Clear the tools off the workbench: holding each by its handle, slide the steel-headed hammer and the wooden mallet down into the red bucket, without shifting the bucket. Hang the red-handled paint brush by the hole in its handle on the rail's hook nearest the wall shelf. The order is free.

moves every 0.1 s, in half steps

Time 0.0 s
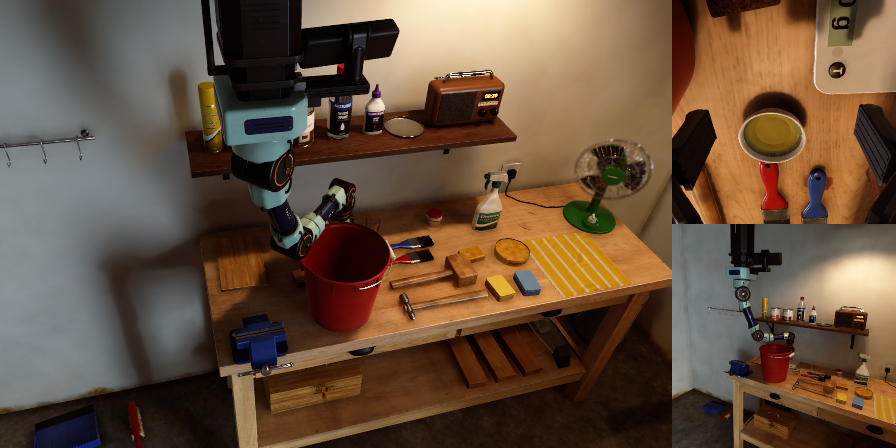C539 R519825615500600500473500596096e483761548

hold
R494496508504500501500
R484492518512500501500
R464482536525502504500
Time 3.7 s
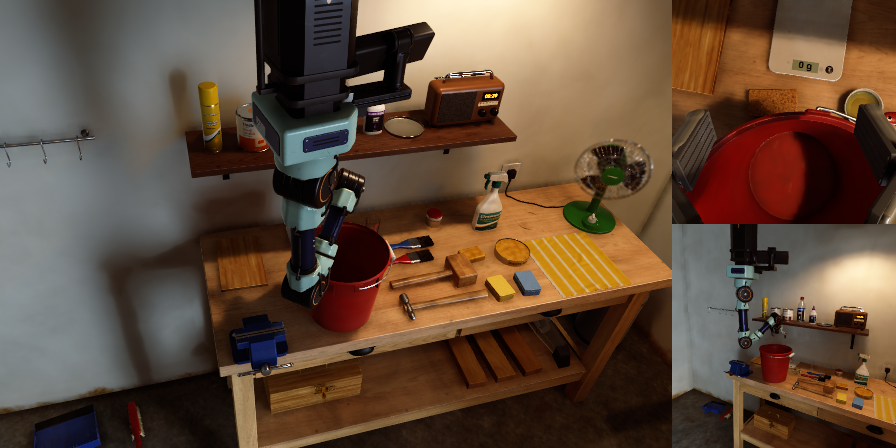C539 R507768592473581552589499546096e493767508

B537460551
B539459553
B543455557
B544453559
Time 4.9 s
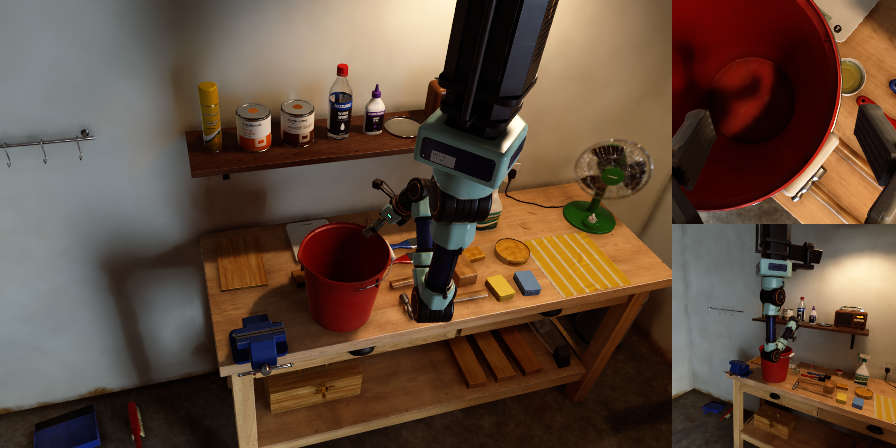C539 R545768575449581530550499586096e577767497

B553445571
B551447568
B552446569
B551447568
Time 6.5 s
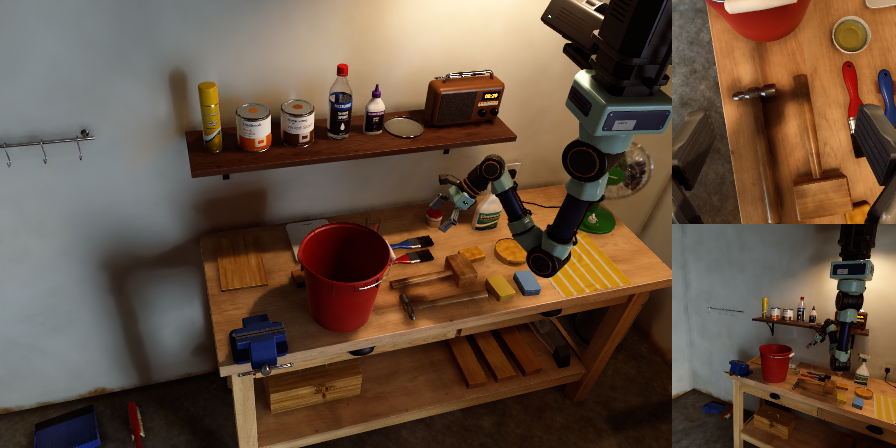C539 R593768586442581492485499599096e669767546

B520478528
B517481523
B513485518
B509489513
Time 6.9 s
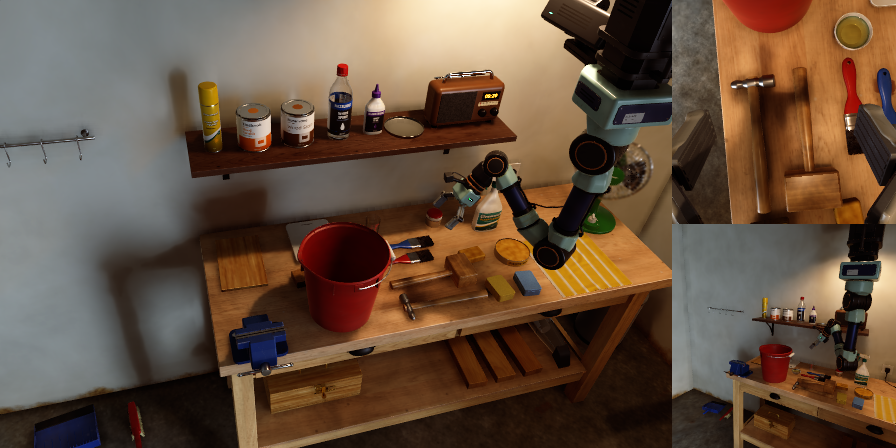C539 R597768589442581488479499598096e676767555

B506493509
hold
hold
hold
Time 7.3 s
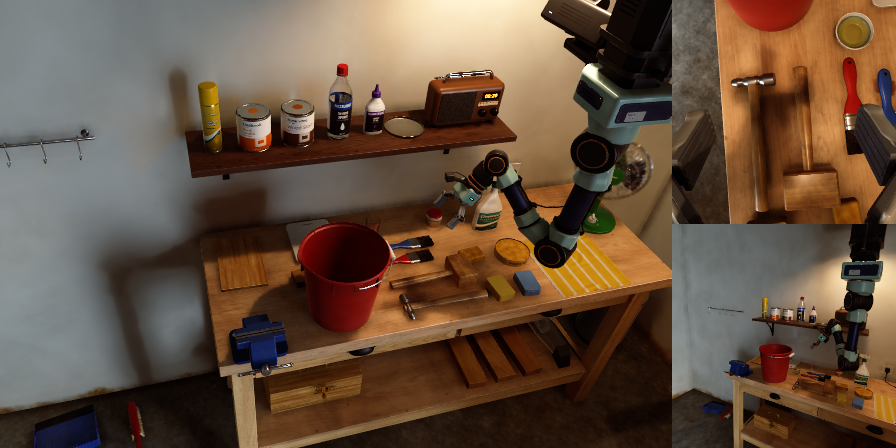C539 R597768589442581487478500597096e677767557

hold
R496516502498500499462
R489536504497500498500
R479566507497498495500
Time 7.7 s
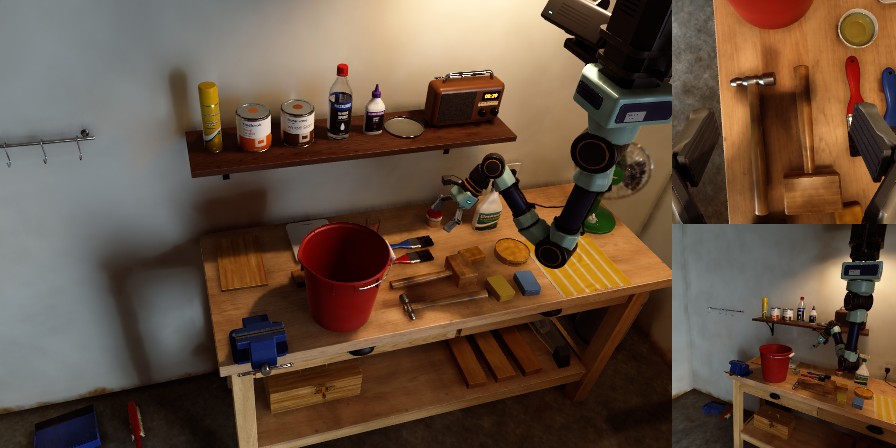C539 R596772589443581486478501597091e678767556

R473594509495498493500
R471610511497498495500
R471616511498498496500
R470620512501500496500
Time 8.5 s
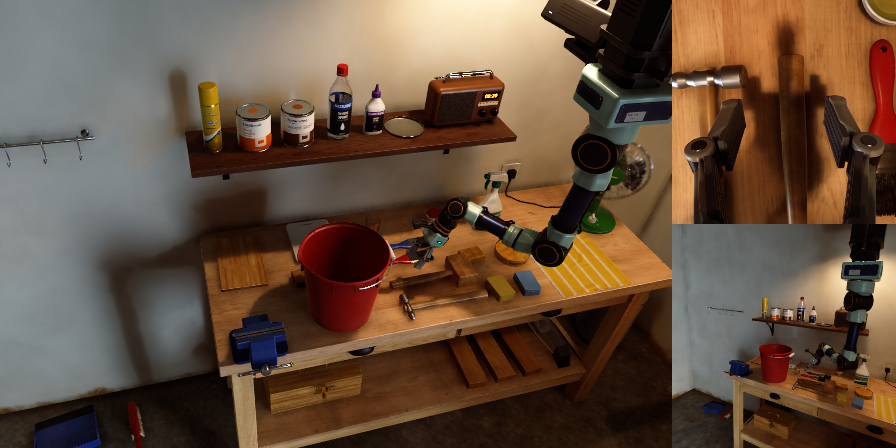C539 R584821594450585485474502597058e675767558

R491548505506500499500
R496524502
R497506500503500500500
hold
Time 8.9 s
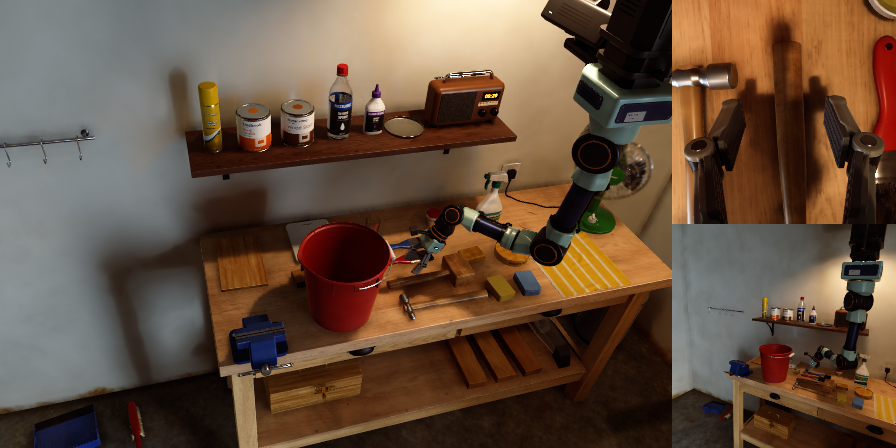C539 R583825594450586486474500597058e674767559

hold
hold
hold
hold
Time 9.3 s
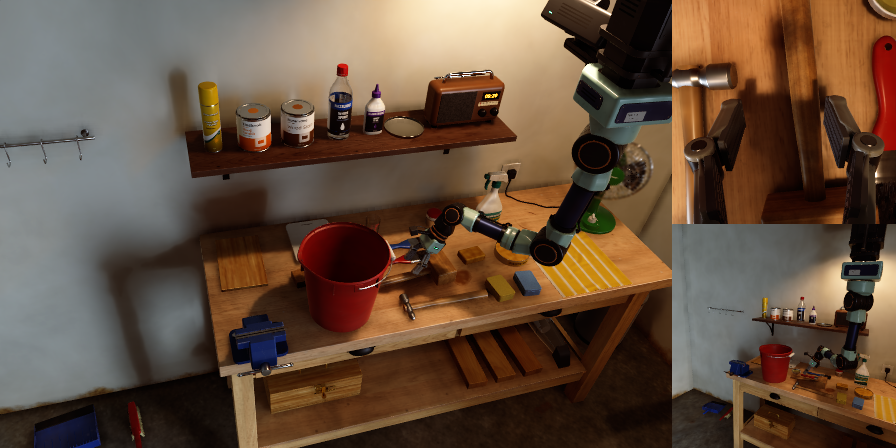C539 R583825594450586487474500597058e674767559

hold
hold
R492508501500500497500
R479520504502498494500
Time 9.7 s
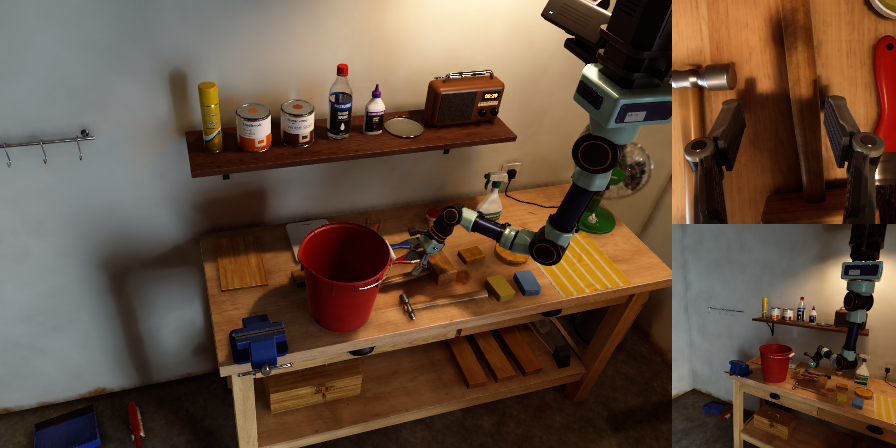C539 R581827595452587487474500597058e673767559

R459536506504494488500
R448550508504492485500
R447554506505494487500
R458554502504496488500
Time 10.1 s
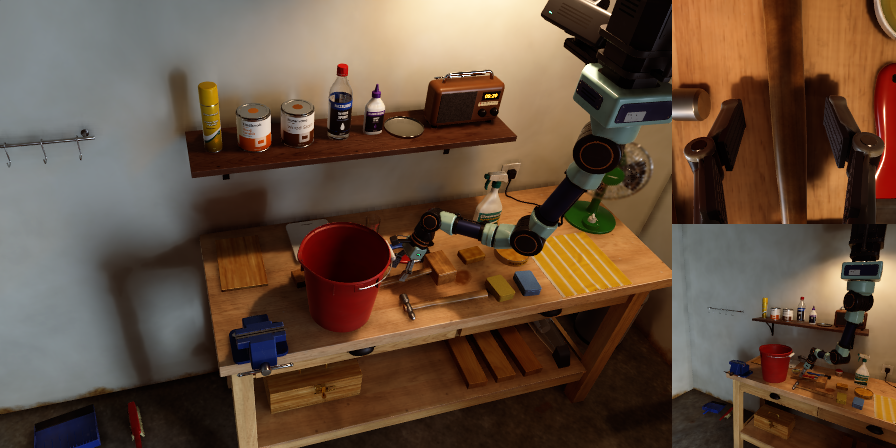C539 R571838596461591487469500595058e660765566

R468552498
R477546497
R489534494
R492520497
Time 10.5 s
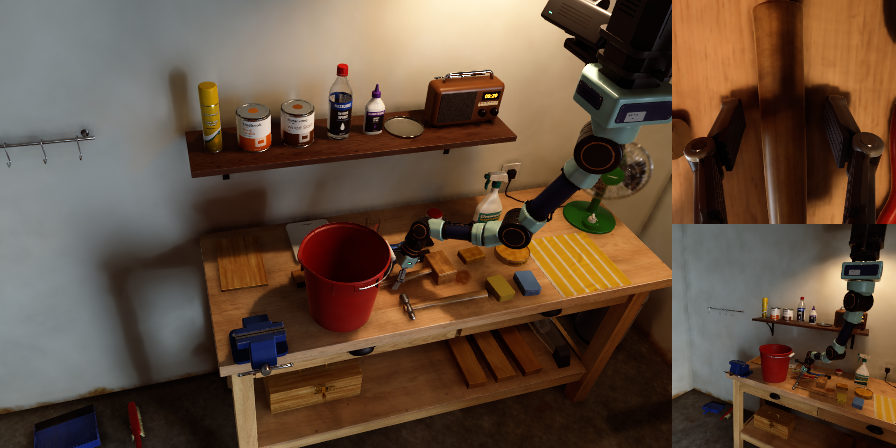C539 R567846595463592487469500595058e650761570

hold
hold
R500500500
R500500500500500500460
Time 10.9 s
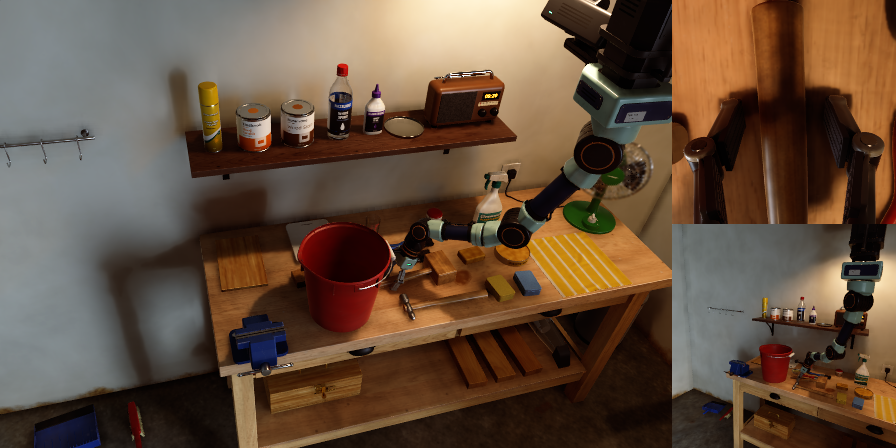C539 R566847595463592488469500595058e650761570

R500500500500500500460
R500500500500500500460
R500500500500500500460
R500500500500500500464
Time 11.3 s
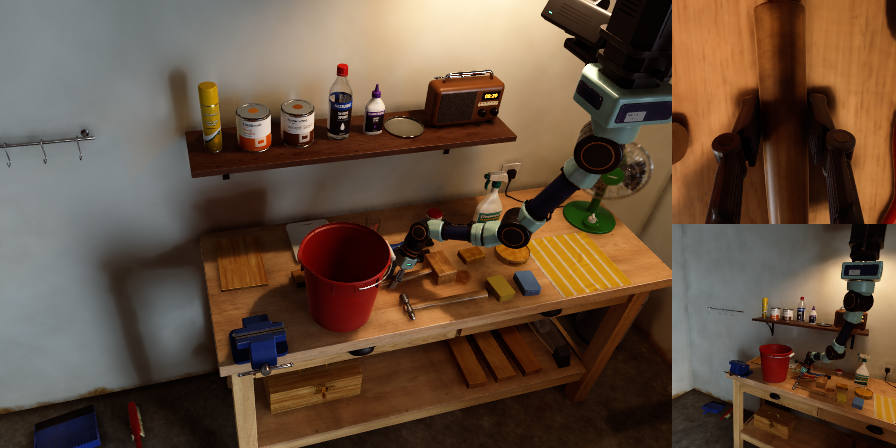C539 R566847595463592488469500595032e650761570

hold
hold
hold
R497488500499500504500
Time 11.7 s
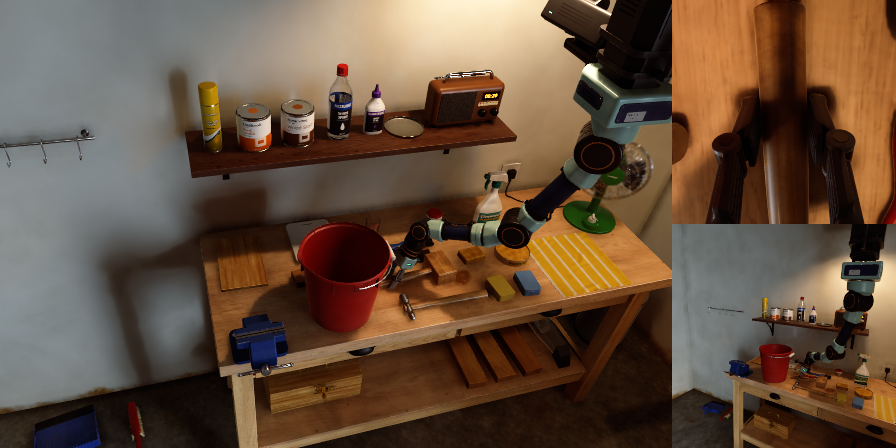C539 R566847595462592488469500595032e650761570

R497474500497500510500
R498450499494500521500
R498430499492500529500
R501418498492500527500
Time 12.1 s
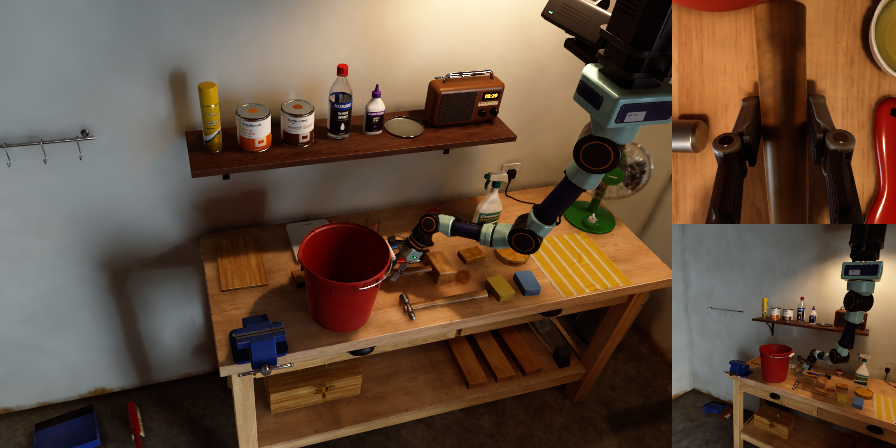C539 R566837595451585484469500595032e658764567

R505410504494500521500
R515402507496500515500
R525402510
R537406511
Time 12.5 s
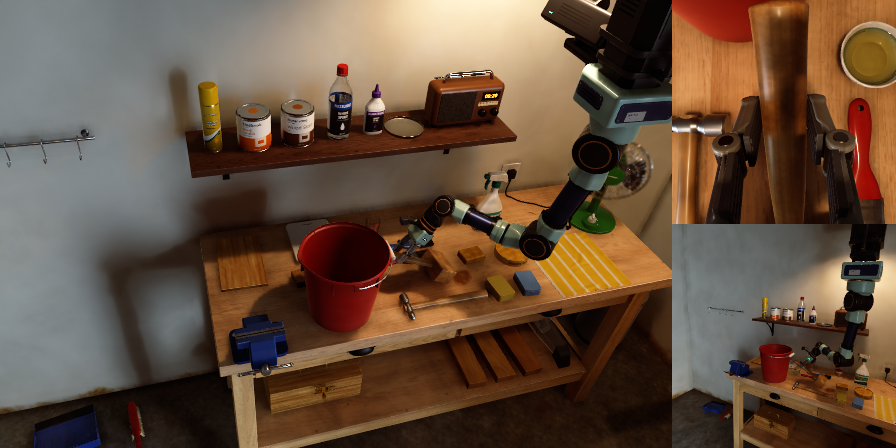C539 R571814596442579482469499595032e667766563

R548410517499498502500
R560418521
R568426523
R576436526
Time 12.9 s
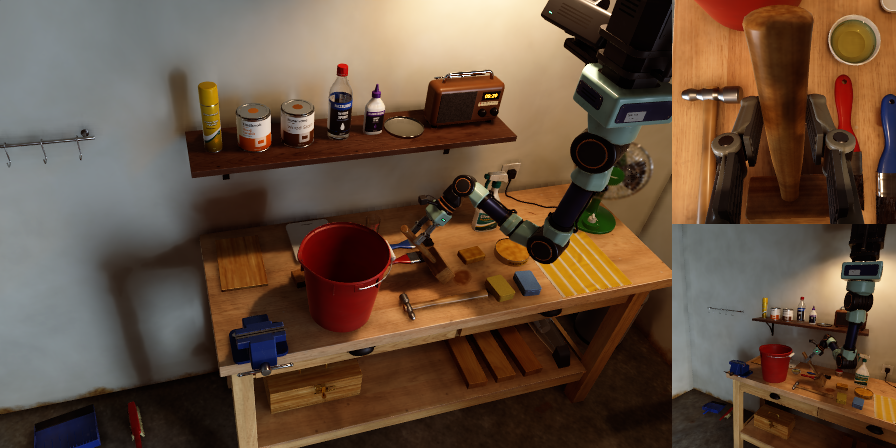C539 R584797600441578480469500595032e673767561

R577442528
R568434523499500504500
R548422517496500512500
R521404509494498518500
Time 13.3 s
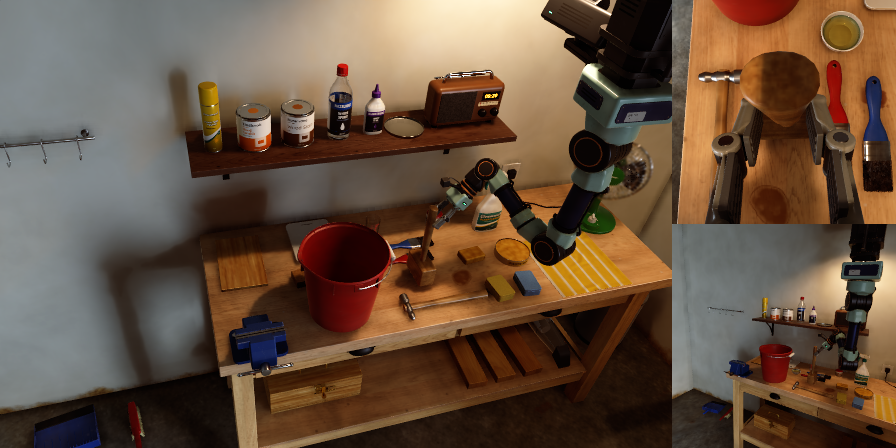C539 R597782605436574479469500595032e676767559

R497388500493498522500
R476382491493500522500
R462380483496500522500
R452384477496500518500
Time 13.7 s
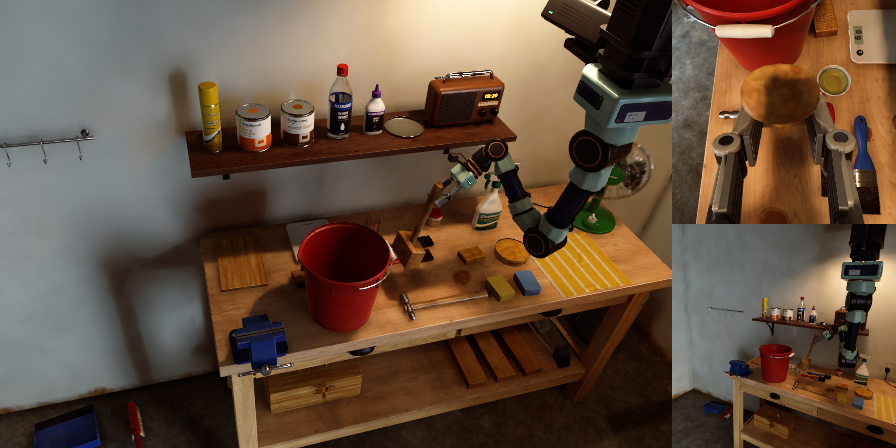C539 R593761603428565475468500595032e672766565

R444382474498500516500
R443382473498500516500
R443382473496500515500
R443392473496500515500
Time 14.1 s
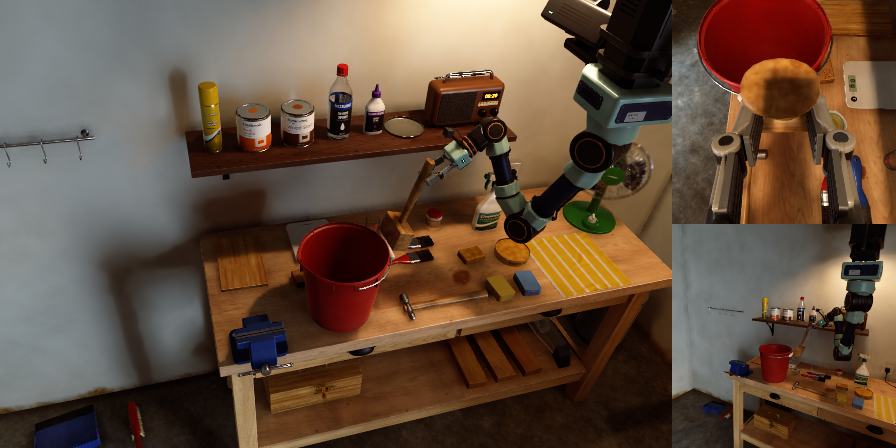C539 R582736597423558474468500595032e658762577

R438400469497500513500
R432420464498498509500
R422436464499496504500
R415460459500494500500
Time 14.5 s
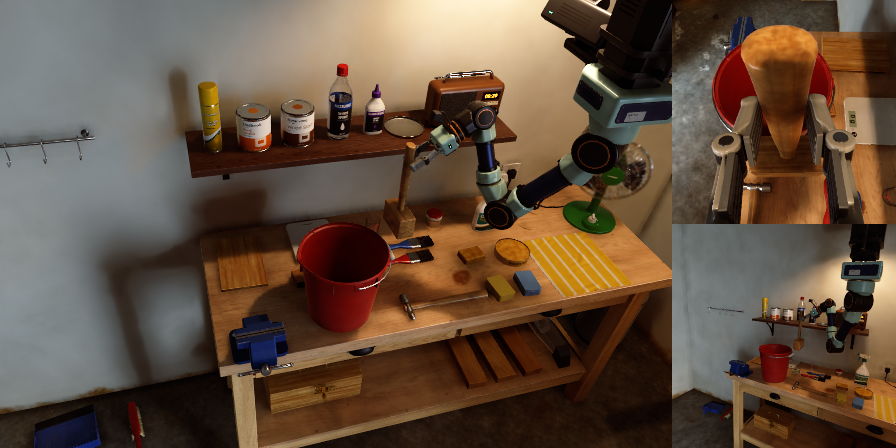C539 R565717588421554471466500594032e642754584

R405476456501494498500
R402490454504494495500
R402496454503494492500
R399496451502494491500
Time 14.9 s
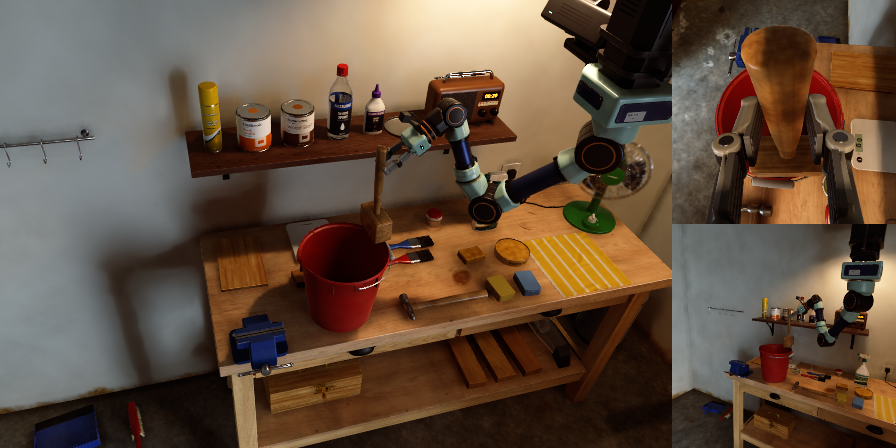C539 R543715578425559469461499592031e627747580

R400498452503494492500
R402498454503492492500
R411498458503494492500
R432498470502496494500
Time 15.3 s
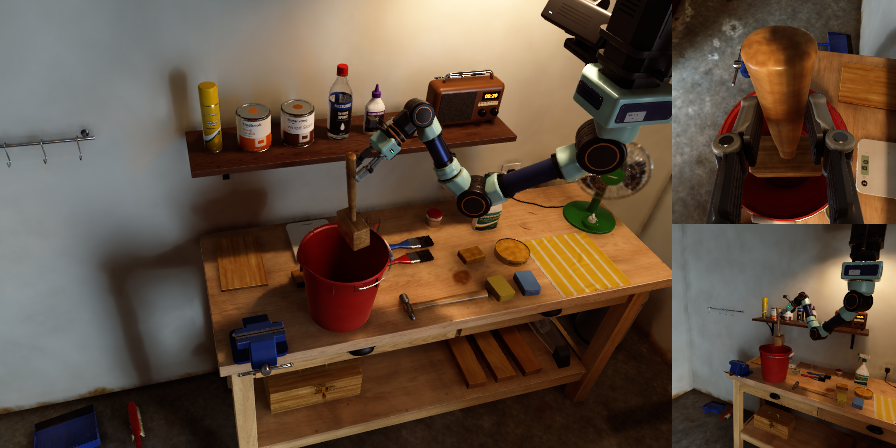C539 R523715568431564466456500590031e614736574

R456498481
R481500495
R496500499
hold
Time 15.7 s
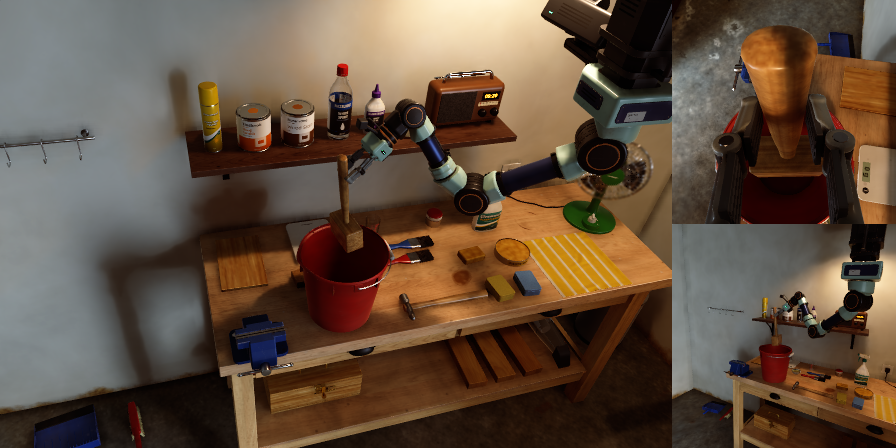C539 R519715566431564466456500590031e610733573

hold
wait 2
R498516499
R498538499
R500570497499504502500
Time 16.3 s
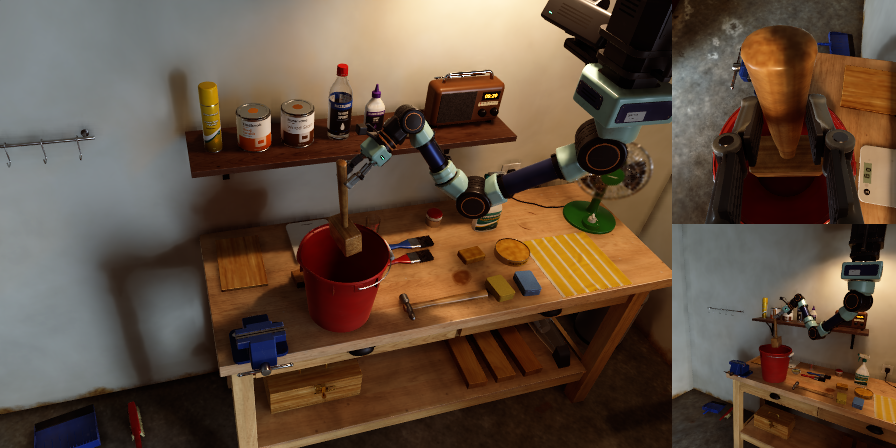C539 R519719566431564466456500590031e612736572

R500598497498506503500
R499614494498506503500
R498618496498508503500
R498624496496508505500
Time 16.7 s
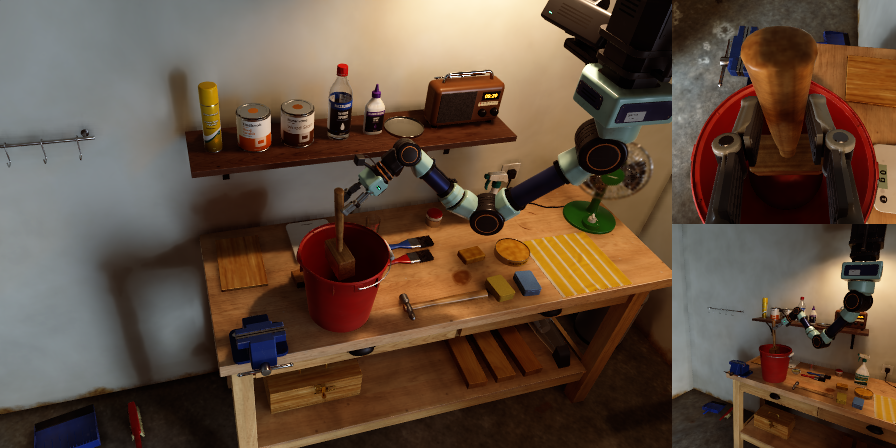C539 R518746565427561469461499592032e624747568

R499626494496508505500
R499624494498508503500
R499622494498508503500
R500612497498506503500
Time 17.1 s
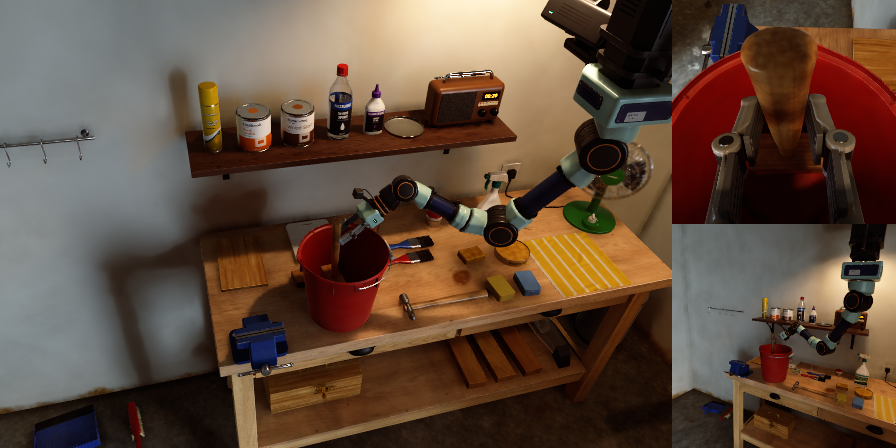C539 R518769564423557472465499594032e635755565

R501598498498506503500
R501576498
R503550500
R500530503
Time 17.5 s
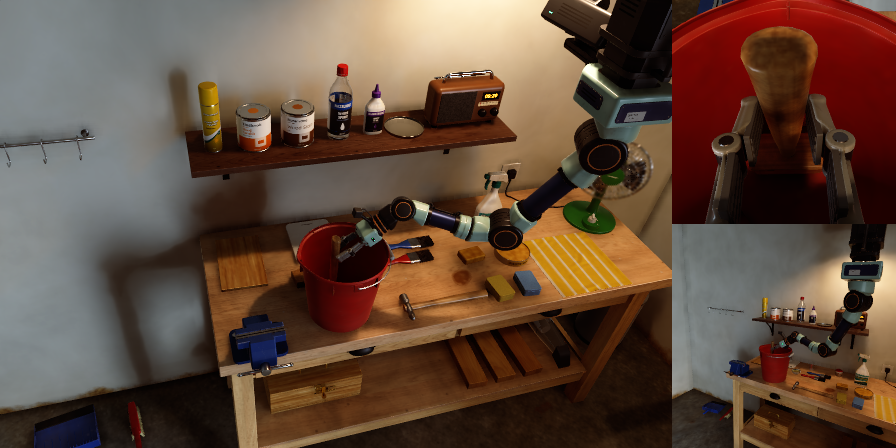C539 R518787563421556473468500595031e638757564

R499520502501500498524
R498508499
hold
hold
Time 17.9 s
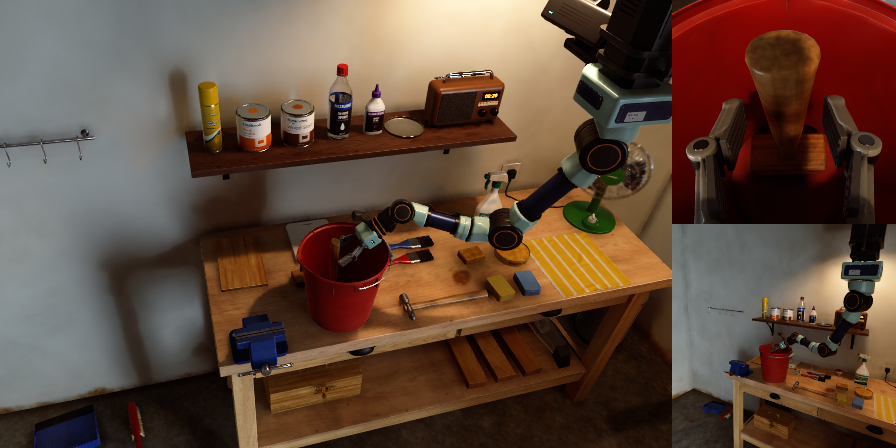C539 R518789563422556474468499595056e638757564

hold
hold
hold
hold
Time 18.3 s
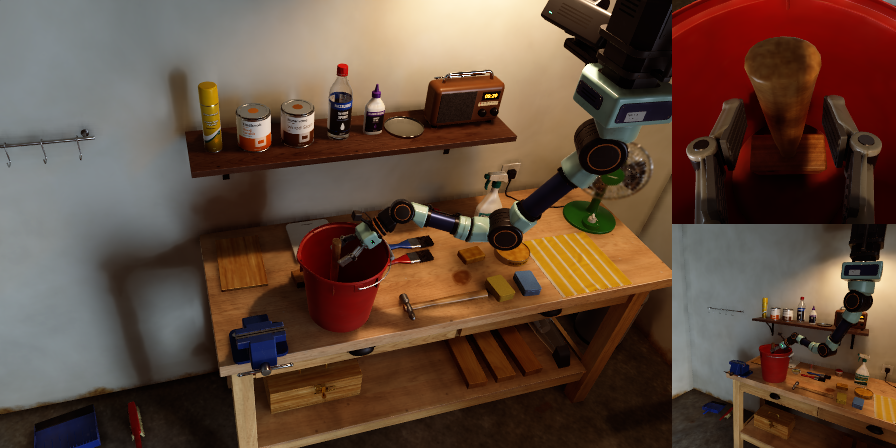C539 R518789563422556474468500595056e638757564

R503486502
R508468503
R512440504
R518418506500500500497
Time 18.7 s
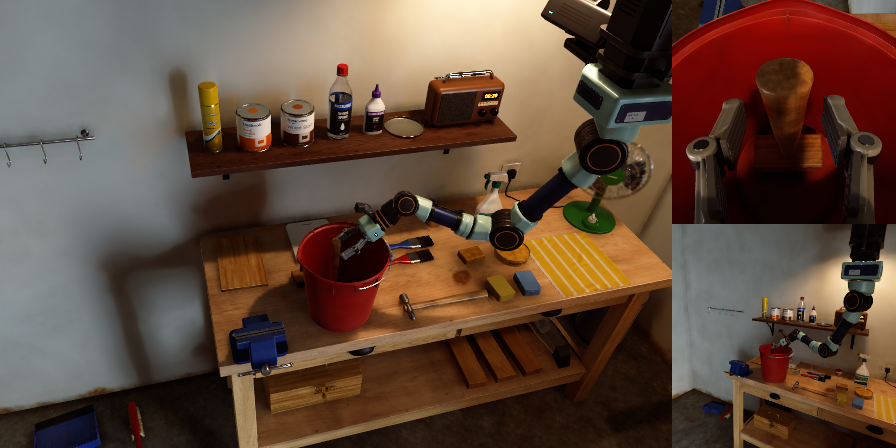C539 R520779564422556474468499595056e639758564

R527412511500498500497
R542424515500496500500
R570458521504490501500
R597494528507486501500
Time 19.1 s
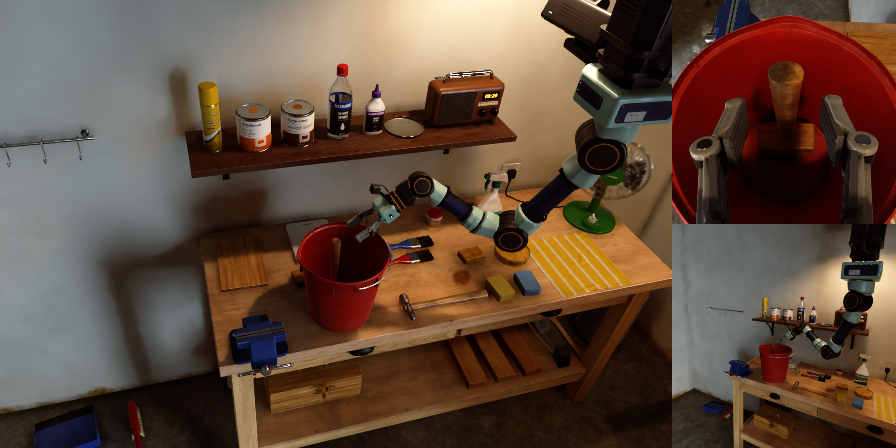C539 R532767568423557472464497593053e644760565

R613516530509486502500
R622526529510486500500
R620534528510486497500
R616540527510488497500
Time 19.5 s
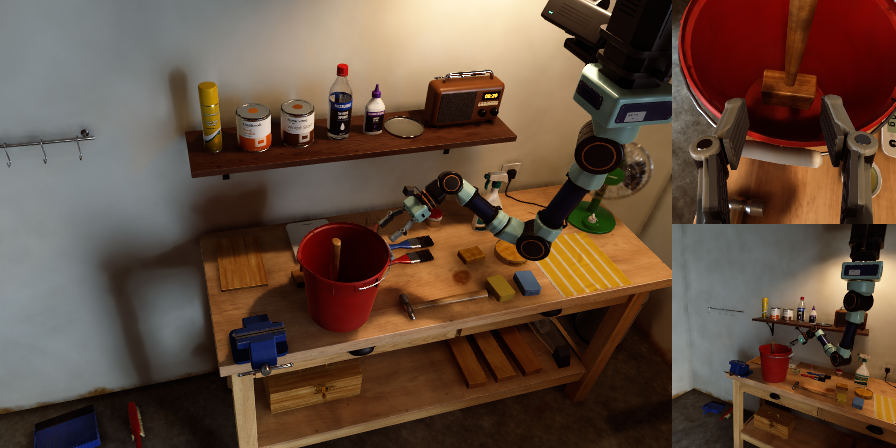C539 R554771574425558469456491589053e663766563

R614548526509490495500
R614556526507492491500
R611562524506496489500
R608566518504498488500
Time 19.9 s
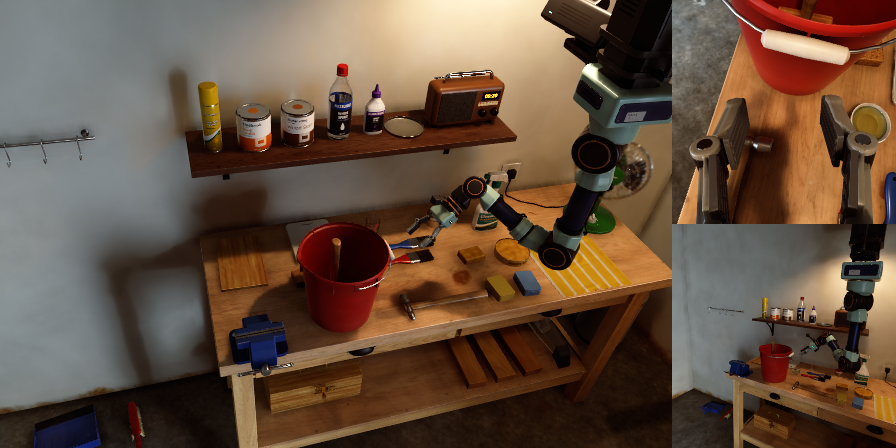C539 R582784580430564469451488587053e679767555

R609570514503500487500
R607570513503502487500
R609574510502506484500
R608572508501508483500
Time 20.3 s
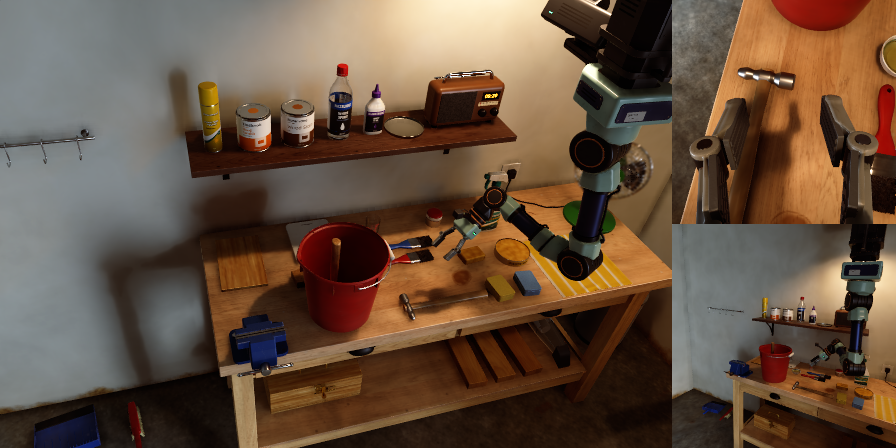C539 R605799583435571472453492588053e690765542

R608572508501512483500
R608572508501514483500
R611574508500518480500
R611570508502520478500
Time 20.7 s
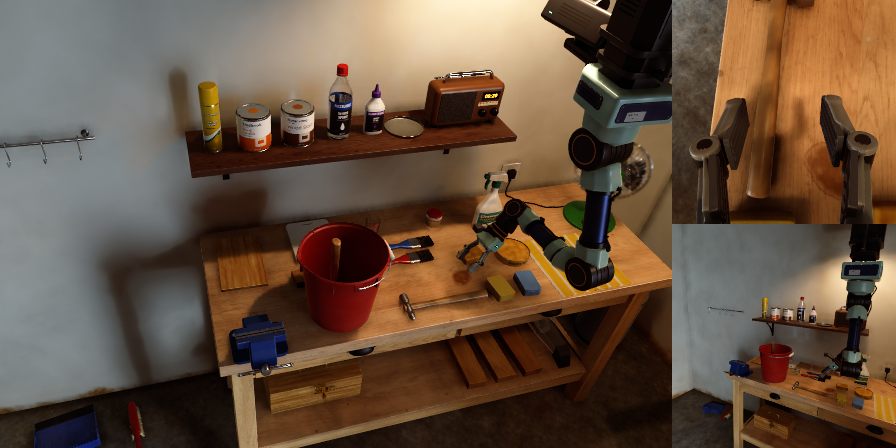C539 R628814585441578479462497593053e691762528

R605566506503520477500
R598562501503520477500
R574546497502516481500
R548530494501510486500
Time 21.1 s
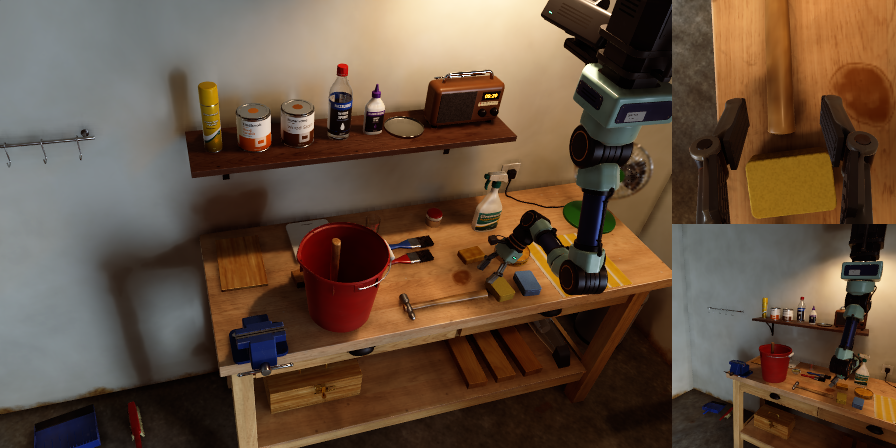C539 R646825585449585487474500597053e682759519

R524516496
hold
hold
R502500501
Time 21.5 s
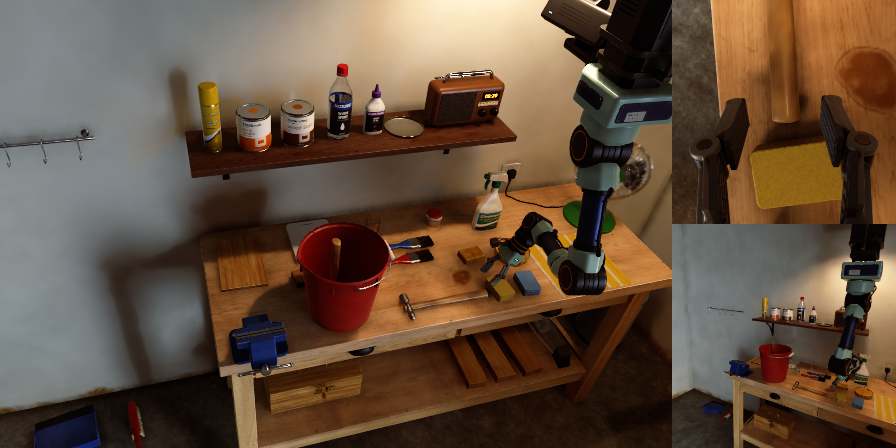C539 R648826584451586487475500597053e681758517

hold
R500502500
R496514499501500498500
R490530497502500494500
R479554494504500488500
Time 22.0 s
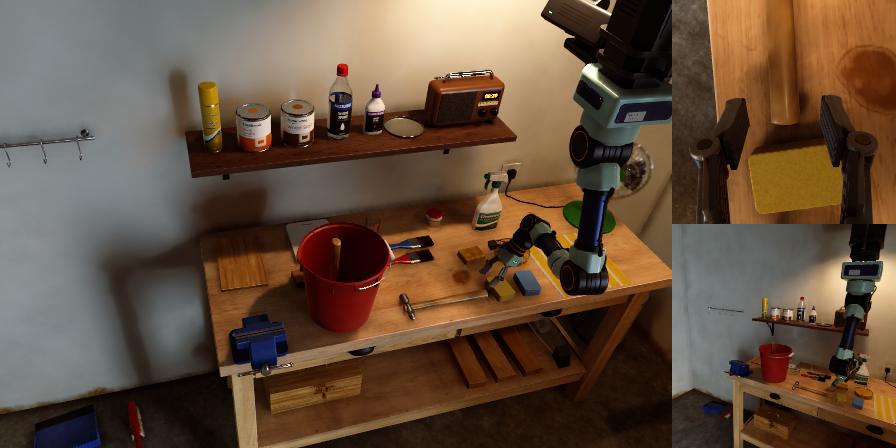C539 R647828584453587488475500597053e683759518

R473572492504500485500
R473572492503500490500
R475560493504500495500
R484540495
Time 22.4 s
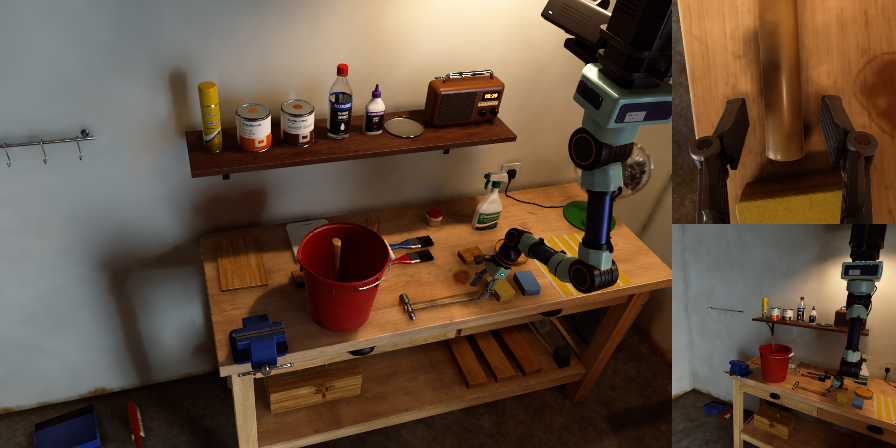C539 R641844583460591490475500597053e692760524

R491526495
R496510499500500500500
R498502499
hold
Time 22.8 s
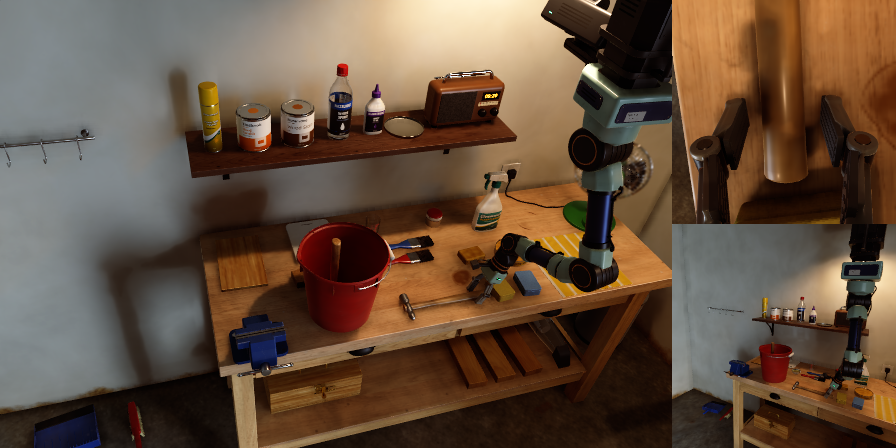C539 R640847582461591490474500597053e693761526

R501500498500500500460
R499500502500500500460
R500500500500500500460
R500500500
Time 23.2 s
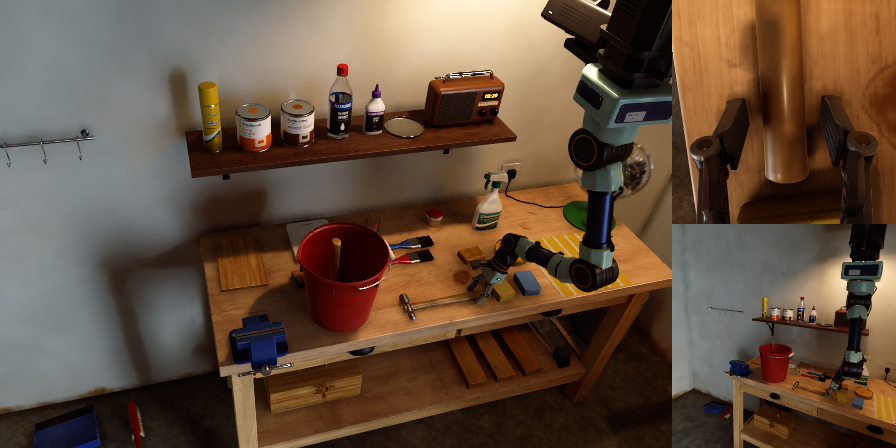C539 R640847582461591490474500597053e693761526

hold
hold
R500500500500500500460
R500500500500500500465
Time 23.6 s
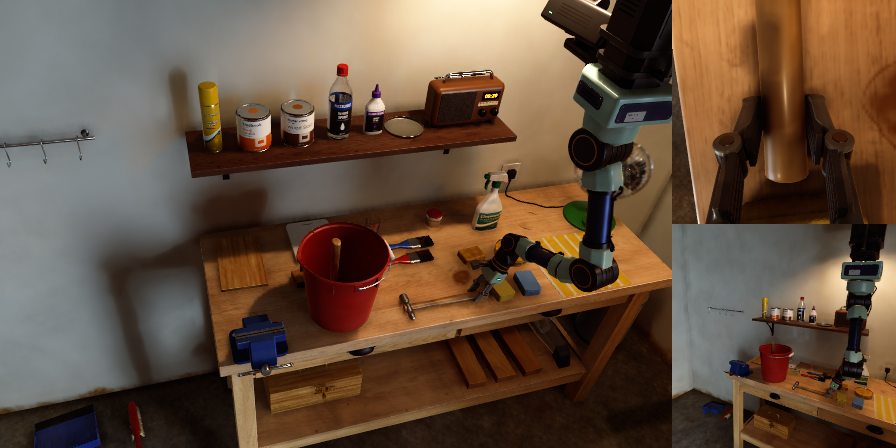C539 R640847582461591490474500597031e693761526

hold
hold
hold
hold
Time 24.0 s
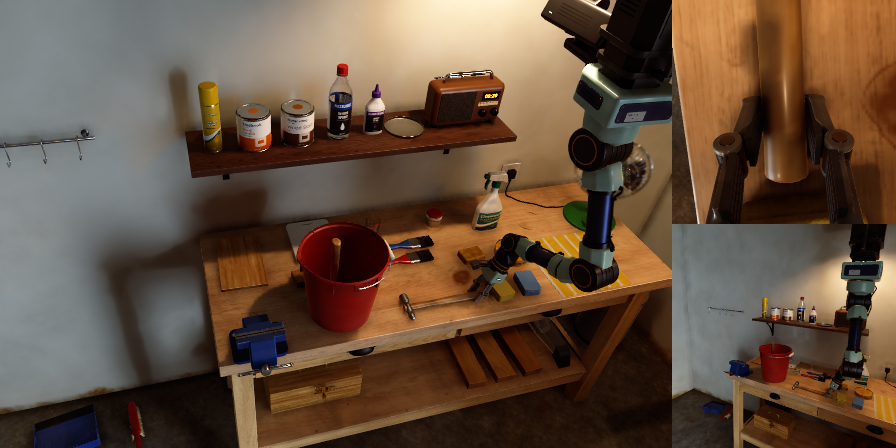C539 R640847582461591490474500597031e693761526

R498486499
R497468500
R496442499
R491418498498502503500
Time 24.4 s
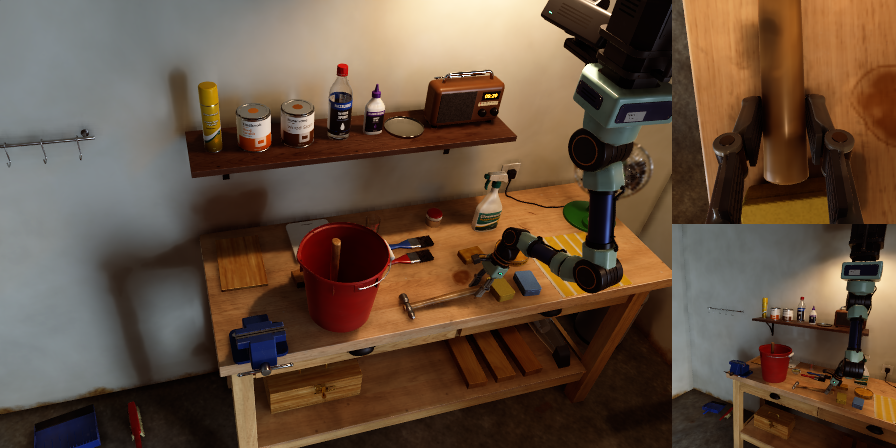C539 R639838582462592490474500597031e694760524

R484406495
R477400494
R468402493
R459402491498500506500
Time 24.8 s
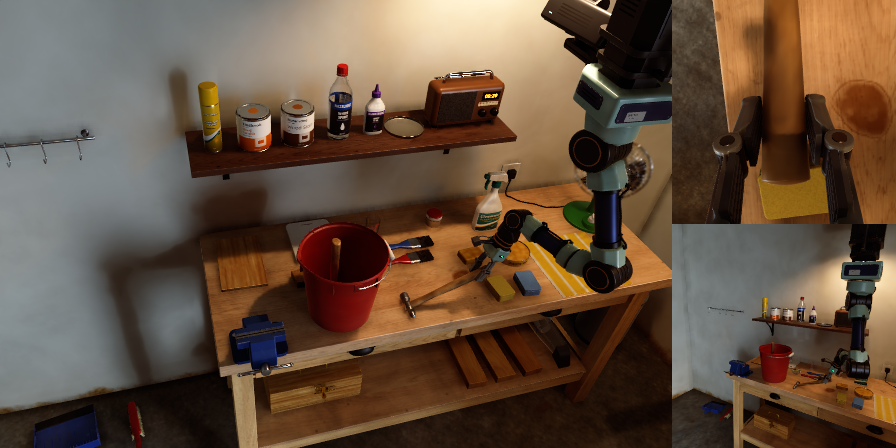C539 R634817581462592491475500597030e700758524

R447406489
R441412484
R434422484
R428426482
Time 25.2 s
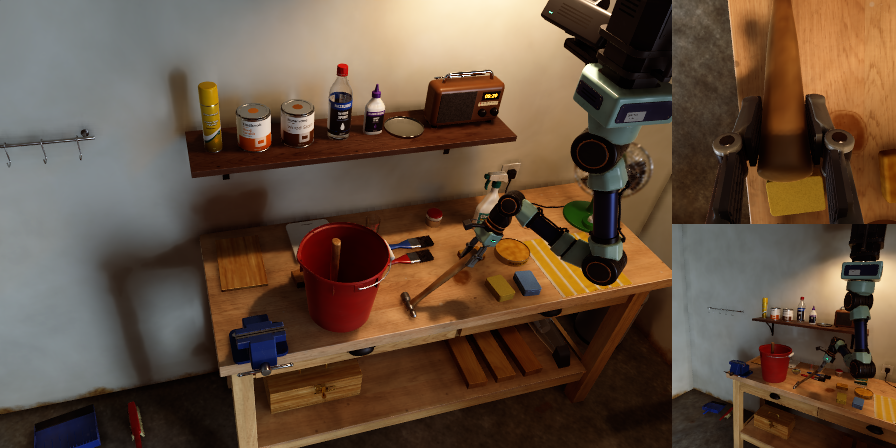C539 R621799577460591490475500597031e703761534

R422434482498500506500
R416438480
R418446479497498508500
R422448482497498510500
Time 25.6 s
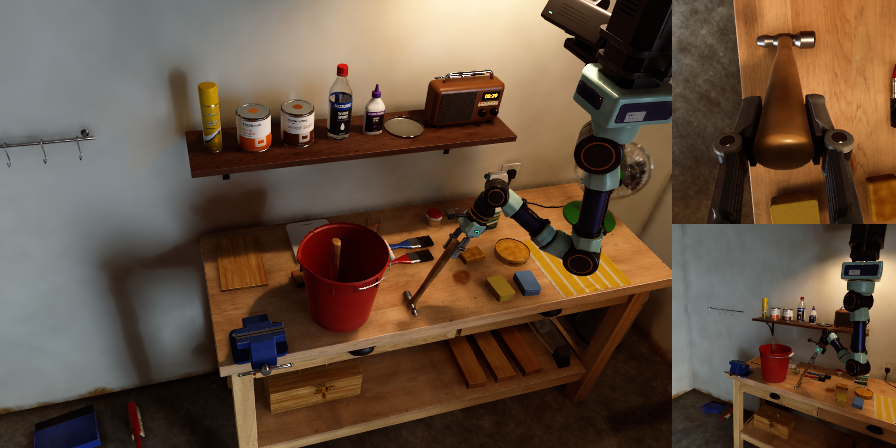C539 R604787573458590489475500597030e694765548

R443448486491498521500
R463444492491500534500
R487444497490500543500
R494440501489500550500
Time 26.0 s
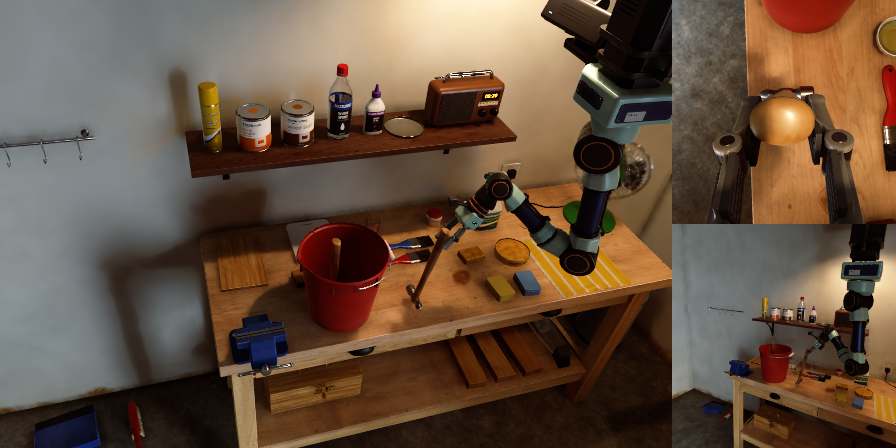C539 R598775571437576483474500597030e692766548

R503442500487500549500
R503436502490498545500
R500428503488494544500
R499422504489488540500
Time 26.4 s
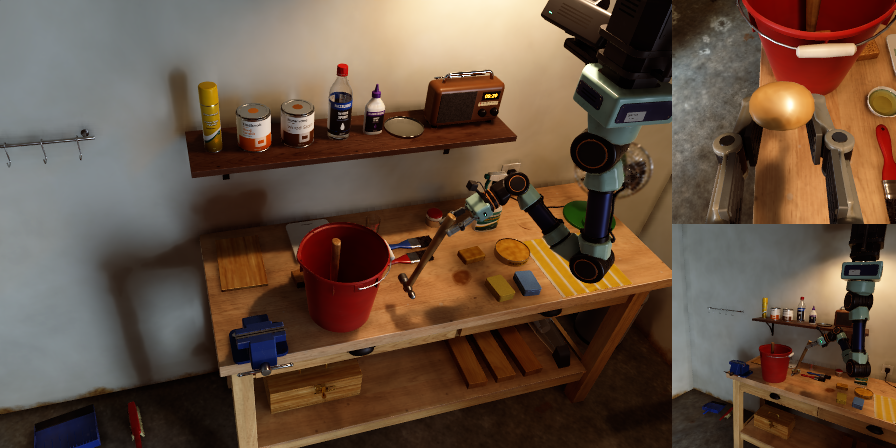C539 R598761571418550474470501596030e697763539

R496408505490478533500
R492392504490468525500
R489380504491458518500
R489376504495454513500
